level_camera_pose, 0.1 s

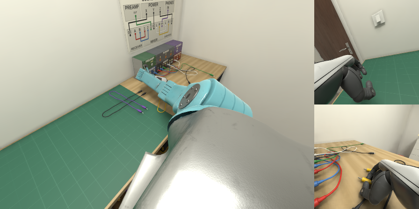R 37 515 737, 10 79 61, 99 0 -16, 0, tips 18 38 104, 18 60 105, 6 44 69. L -502 393 -139, -25 88 40, 96 29 -4, 12, tips 17 -28 107, 17 -66 108, 6 -44 74. Base. Head -68 45. Camera 512, 0 71 71, 100 0 0
R509629434510579561599500484000t500500500i500500500m500500500 L374598215475588540596529496012t500500500i500500500m500500500 B500500500 E500500

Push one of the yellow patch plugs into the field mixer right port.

R509629434510578561599500484000t504523483i505478486m500500497 Lt499500500
